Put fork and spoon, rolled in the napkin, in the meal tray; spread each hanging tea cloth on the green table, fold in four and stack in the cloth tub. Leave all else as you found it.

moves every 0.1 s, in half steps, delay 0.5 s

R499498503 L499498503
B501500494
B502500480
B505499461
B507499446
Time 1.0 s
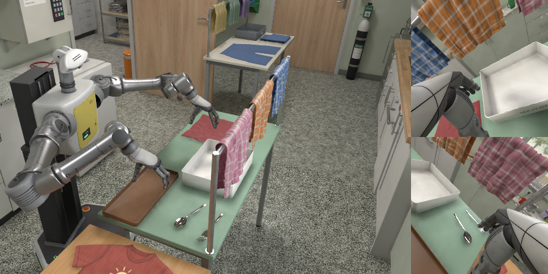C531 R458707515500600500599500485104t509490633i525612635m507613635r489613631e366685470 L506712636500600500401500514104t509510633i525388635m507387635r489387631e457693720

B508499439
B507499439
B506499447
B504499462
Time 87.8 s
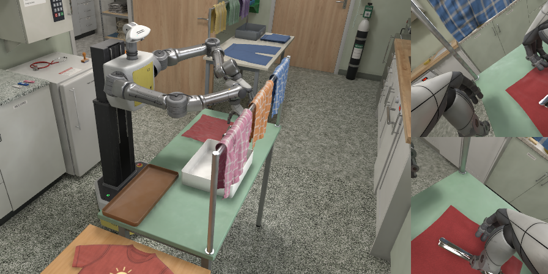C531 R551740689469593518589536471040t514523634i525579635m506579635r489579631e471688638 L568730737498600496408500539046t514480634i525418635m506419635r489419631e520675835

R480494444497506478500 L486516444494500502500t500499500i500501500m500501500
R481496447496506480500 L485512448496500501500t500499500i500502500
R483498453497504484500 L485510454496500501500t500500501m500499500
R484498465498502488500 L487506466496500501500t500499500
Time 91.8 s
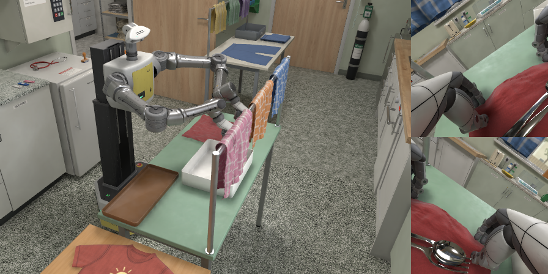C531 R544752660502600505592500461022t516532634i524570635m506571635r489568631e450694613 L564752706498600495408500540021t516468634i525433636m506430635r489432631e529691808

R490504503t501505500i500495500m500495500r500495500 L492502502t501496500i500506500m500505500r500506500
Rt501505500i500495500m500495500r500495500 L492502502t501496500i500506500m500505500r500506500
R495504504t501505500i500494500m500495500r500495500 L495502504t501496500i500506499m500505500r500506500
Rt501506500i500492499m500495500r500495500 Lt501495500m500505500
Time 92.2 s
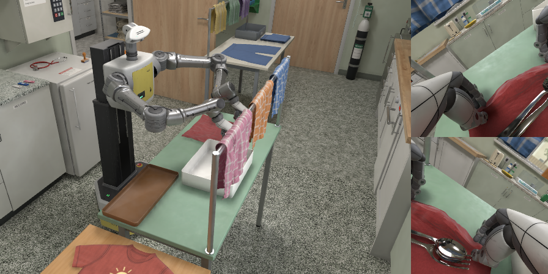C531 R543752661502600505592500461014t516536634i525564635m506566635r489562631e450694613 L563752707498600495408500540009t516463634i525440636m506435635r489438632e529691809

Rt501506500i500492499m500495500r500496500 Lt501494500m500505500
Rt501507500i500492498m500495500r500497500 Lt500499500m500506500
Rm500495499 Lt500499499m500507499
Rt501503499m500494499 Lt501494498m500502499
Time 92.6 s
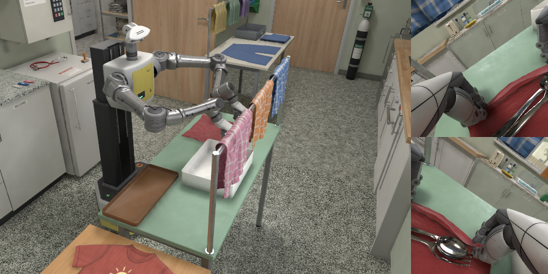C531 R542752661502600505592500460006t517539635i525561636m506561635r489556632e449693613 L562752707498600495408500540000t517459635i525445636m506440635r489446632e529691809

Rt502511496i497494498m500497498 Lt502481495i497508497m500503498
Rt503522492i496488496m500494497 Lt504471489i496513494m499506496
R496504501t504533486i495483493m499492495 L499502503t504466485i495517492m499508495
R496500499t504535485i495481492m499490495 L499498503t504467485
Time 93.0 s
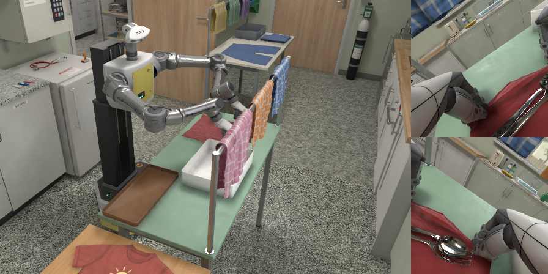C531 R542752661502600505592500460000t517542636i527556636m506557636r489552632e450693613 L562752707498600495408501540000t517461636i526446636m507444636r489448632e529691809

R496492499t504535485 L497492503t504469486
R496484499t504534485i492485493 L497484503t504470486
R496476499t504534485i495481492 L495476504t504470486
R493472498t504534485 L494470506t504470486
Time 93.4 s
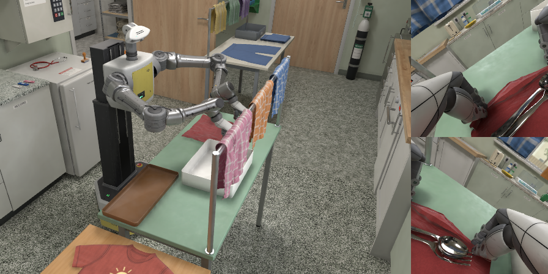C531 R541752661502600505592500460000t517542636i527555636m507557636r489551632e450693613 L562752707498600495408500540000t517457635i525445636m506444636r489448632e529691809

R493470498t504534485i493482492 L494470506t504470486
R495472497t504534485 L496472506t504470486
R495476497t504534485 L497478505t504470486
R495484497t504534485 L497484505t504470486
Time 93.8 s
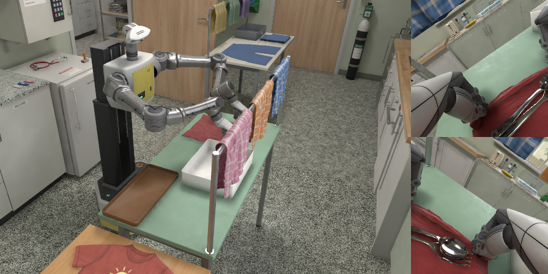C531 R541750662502600505592500461000t517543636i527555636m506556635r489551632e449692612 L561750707498600495408500540000t518455635i527446636m506445635r489448632e529690810

R497490497t504534485 L497490505t504470486
Rt504534485 L499494504t504470486
R497496499t504534485 L501496504t504470486
Rt504534485 Lt504470486
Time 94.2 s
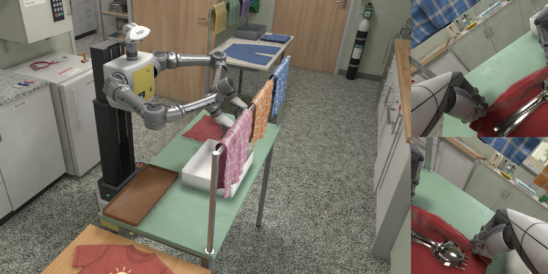C531 R541745662502600505592500460000t517543636i528554636m506556635r489551632e449689612 L560745708498600495408500540000t518455635i527446636m506445635r489448632e528687810

Rt504534485 Lt504470486
Rt504534485 Lt504470486
R495494497497500499500t504534485 L497496505499498498500t504470486
R493492498497500497500t504534485 L496492506499498496500t504470486
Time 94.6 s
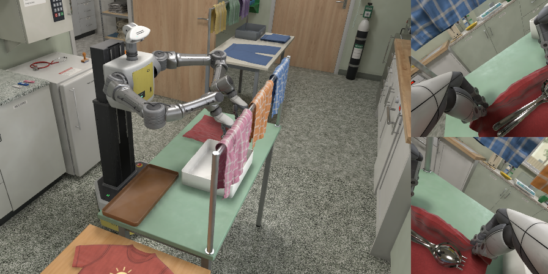C531 R540744662502600505592500460000t517543636i528554636m506556635r489551632e449689612 L560744708498600495408500540000t518455635i527445636m506445635r489448632e528686811

R487486500496500493500t504534485 L490488508498500492500t504470486e501494508
R484482501494500489500t504534485 L486482509497500490500t504470486
R480480502494502487500t504534485 L481480513496498487500t504470486
R477482506493502485500t504534485 L478482516495498485500t504470486
R473484509493502484500t504534485e486506490 L476488516493500484500t504471486
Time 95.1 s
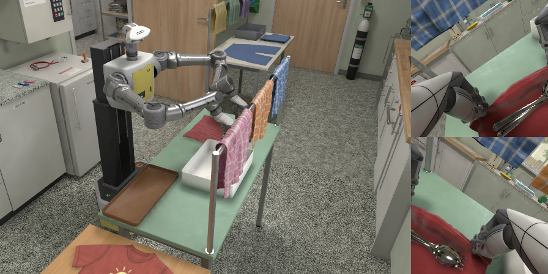C531 R540743662503600504592499461000t517543636i528554636m506556635r489551632e449688612 L560743708499600494408501539000t518455635i527445636m506445635r489448632e528686811

R469490508492500482500t504534485 L472492518492500482500t504471486
R467496509492502482500t504534485 L470498518492498482500t504471486
R467500509493502484500t504534485 L470500518494498483500t503471486
R467504509491502486500t504534485 L470504518494498483500t503471486
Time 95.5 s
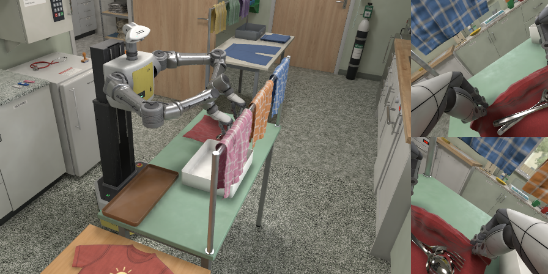C531 R537740663512599501591490460000t517542636i528554636m506556635r489551632e446686610 L557740710508599491408511539000t518455635i527445636m506445635r489448632e528686814

R467506509491500486500t504534485 L470506516494498483500t503471486
R467506509491502484500t504534485 L470506516494498483500t503471486e496522508
R467506509493502484500t504534485 L470508516493498485500t503471486
R469510508493502485500t504534485 L472510518493500485500t503471486
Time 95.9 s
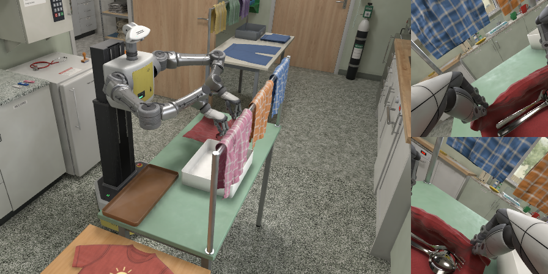C531 R532739665524597496589476460000t517542636i528554636m506556635r489551632e444688608 L551739712520597486410524537000t518455635i527446636m506445635r489448632e527690818

R469514508494500487500t504534485 L474516517496500487500t503471486
R473518507494500487500t504534485 L477518514496498487500t503471486
R475520506494502487500t504534485 L479520513496498487500t503471486
R478520505494502489500t504534485e506510506 L481522513496498489500t503471486
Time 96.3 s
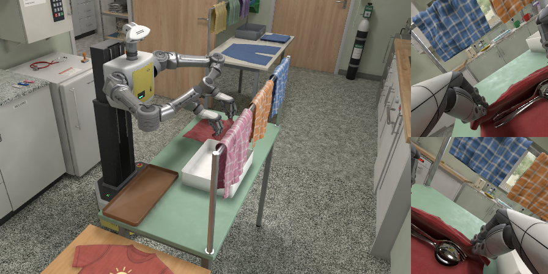C531 R526740667535593491585464461000t517542636i528554636m506556635r489551632e442690607 L546740714531593481413536535000t518455635i527446636m506445634r489448632e526695820

R482518504495502491500t504534485e510492505 L485518511497500490500t503471486
R486514502t504534485e515472508 L490516509498500494500t503471486
R490508501497500497500t504534485e520452510 L494510506499500496500t503471486
R493504498t504534485e516456512 Lt503471486
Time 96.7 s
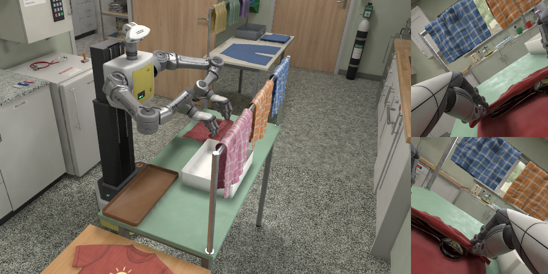C531 R522743669543589487581455463000t517542636i528554636m506556635r489551632e442695607 L541743717539589478417545533000t518455635i527446636m506445634r489448632e525702821

Rt504534485 L499500504499498498500t503471486
Rt504534485 Lt503471486
Rt504534485 Lt503471486
Rt504534485 L499500504t503471486
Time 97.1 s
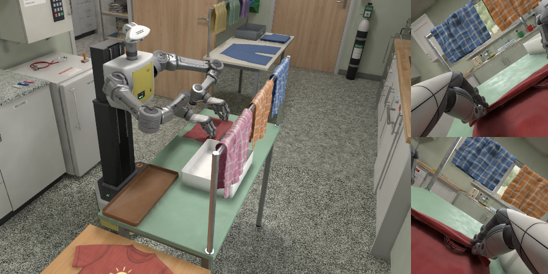C531 R520746671548587485579451463000t517542636i528554636m506556635r489551632e445690609 L539746718543587476419549532000t518455635i527446636m506445634r489448632e524706822

R496500495t504534485 Lt503471486
R494502496t504534485 L499502504t503471486
R492504496t504534485e503490501 L497502505t503471486
R491504499t504534485e508482506 L496504506t503471486
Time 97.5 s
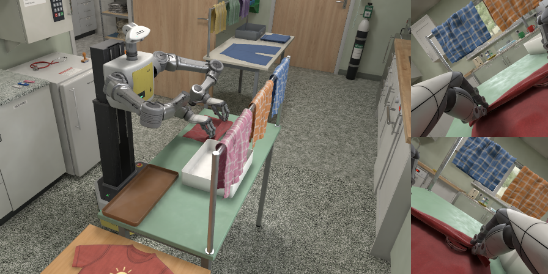C531 R519747671548587485579450464000t517542636i528554636m506556635r489551632e446687610 L539746718544586476419550531000t518455635i527446636m506445634r489448632e524707821

R489504499t504534485e513480508 L494506508t503471486
R487508500t504534485e511484509 L494508508t503471486
R489506499t504534485e509484508 L494506506t503471486
R489504499t504534485e509490508 L496506506t503471486
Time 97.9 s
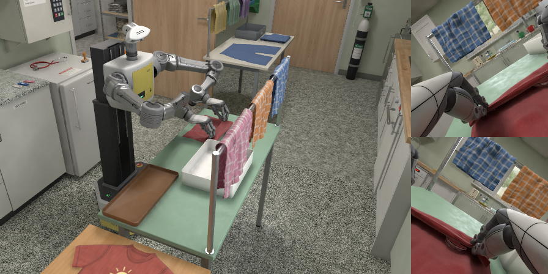C531 R519747671548587485579450464000t517542636i528554636m506556635r489551632e446687610 L538747718544586476419550531000t518455635i527446636m506445634r489448632e523707822

R491502499t504534485e503492503 Lt503471486
R495502497t504534485e503496503 Lt503471486
Rt504534485 L499500504t503471486
Rt504534485 Lt503471486
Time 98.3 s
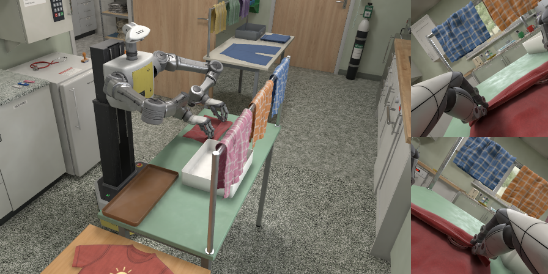C531 R518749671548587485579450464000t517542636i528554636m506556635r489551632e449683612 L537748718544586475419550531000t518455635i527446636m506445634r489448632e523709822

Rt504534485 Lt503471486
Rt504534485 Lt503471486
Rt503526489i495490495m500496497r500505500 Lt502479490i495511495m500502498r500496500
R495498497t500505496i498504500m500509500r500514501 L499498504t499499497i499494500m501490500r500486501
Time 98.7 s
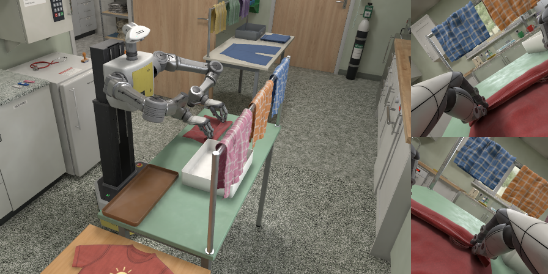C531 R517749672548587485579450464000t517542636i528554636m506556635r489551632e449682612 L536749718544586475419550531000t518455635i527446636m506445634r489448632e523709822

R493498498t497485499i497519500m500518501r500523500 L497498505t497517500i499483501m501482501r500474502
R493498498t497479500i499519500m500515500r500520501 L496498506t496522500i499480499r500481500
R494498500t496478500i499518499m500514500r500511499 L495498504t496522501m500486501r500491499
R494498502t498490499i499508499r500506499 L494498502t498510500r500496498
R494498502t500498499m500504500 Lt500502500e503492495
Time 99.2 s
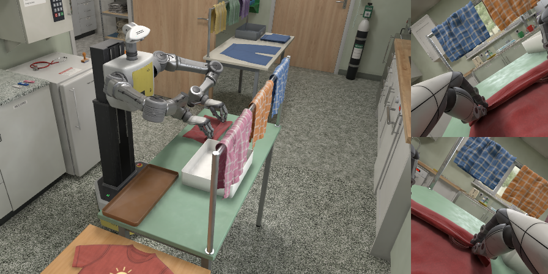C531 R517749672548587485579450464000t517545635i527557636m506558635r489556632e450682612 L536749719544586476419550531000t518454634i526443636m506443634r489444632e523709822

R494496502t500501500m500501500r500502500 L494496502m500499500
hold
R494496502 L494498502
R496498501 L496498501
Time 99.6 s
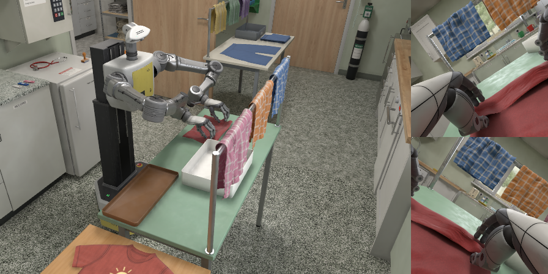C531 R516749671547587485579450464036t514524634i525577635m506576635r489575631e449681612 L536749719544586476419550531036t514476634i525424635m507424635r489425632e523709822

hold
hold
hold
hold
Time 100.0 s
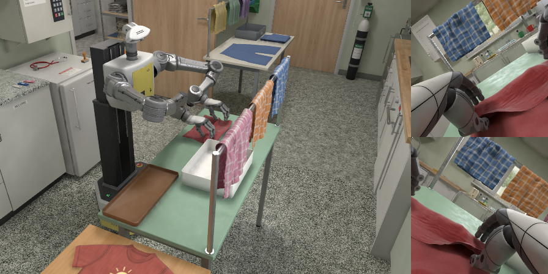C531 R515749672547587485579450464036t514525634i525577635m506577635r489577631e449681612 L535749720544586476419550531036t514475634i525423635m507423635r489423631e523708822

hold
hold
R499498503
hold
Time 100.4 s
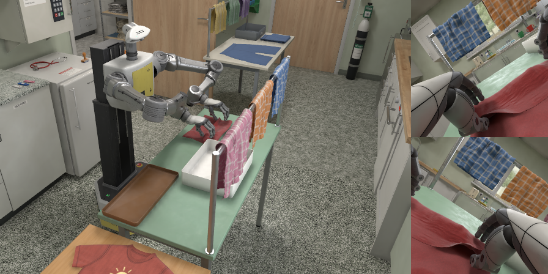C531 R515749672547587485579450464036t514525634i525577635m506577635r489577631e449681612 L535749720544586476419550531036t514475634i525423635m507423635r489423631e523708822

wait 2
R492496502501500504500 L492494502503500503500
R485492505504500507500 L487490504505502509500
R479484507507500515500 L482484508507502515500
R478480509509500522500 L478480509509502520500
R483476506511498528500 L485476505511500528500
R494472502512498532500 L494472502514500531500
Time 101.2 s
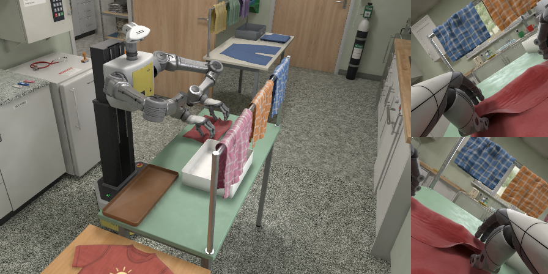C531 R515749672547587485579451464036t514525634i525577635m506577635r489577631e450681612 L535749720544587476419550531036t514475634i525423635m507423635r489423631e523708822

R501472497515498533500 L502470499515502533500e508432504
R505472496515498533500 L504470501514502531500e505434503
R504474494514498529500 L507472502512502530500e503440503
R505476496512498523500 L506478500511502526500
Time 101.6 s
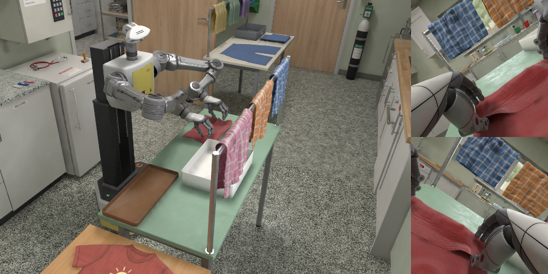C531 R511746674536593489584462461036t514525634i525577635m506577635r489577631e447675611 L531746722533592480414538535036t514475634i525423635m507423635r489423631e524702823

R503484497508498518500 L506484500508502518500
R505486496506500513500 L504486499506500513500
L500492500
L498496501501500502500
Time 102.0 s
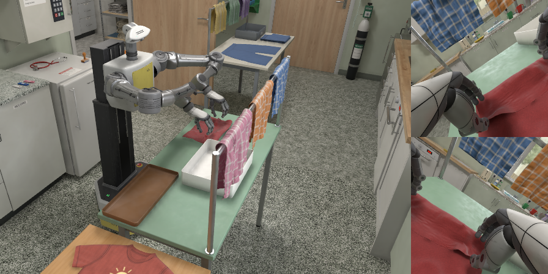C531 R511741674514599499591487460036t514525634i525577635m506577635r489577631e443668609 L531741722511599490409514538036t514475634i525423635m507423635r489422631e525689823

hold
hold
hold
hold
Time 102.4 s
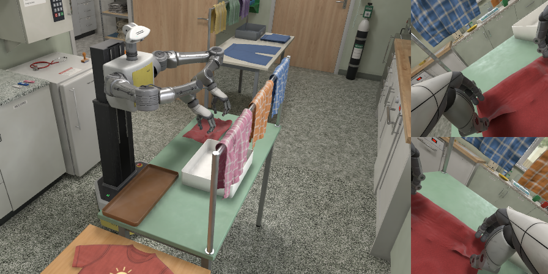C531 R511738673502600505592500460036t514525634i525577635m506577635r489577631e442666609 L532738722498600495408500539036t514475634i525423635m507423635r489422631e525684823

B496500500
B483500500
B467500500
B455499501
B451499501
L498498501 B456500500
